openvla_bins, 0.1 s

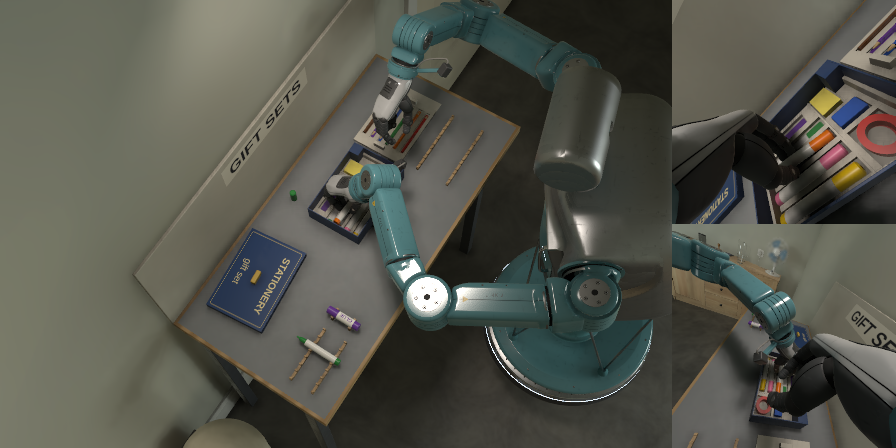R 135 -193 1840, 26 61 74, -78 59 -21, 13, tips 15 27 124, 15 67 125, 6 44 74. L 24 -40 1961, 8 52 85, 86 39 -33, 15, tips 14 -30 124, 23 -59 125, 7 -62 125. Base. Camera 1799, -7 -41 -91

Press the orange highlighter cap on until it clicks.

114 130 135 133 129 137 34 128 128 128 128 128 128 128 128 128 128 127 125 128 128 128 48 129 129 128 129 127 128 128 128 128 128 128 128
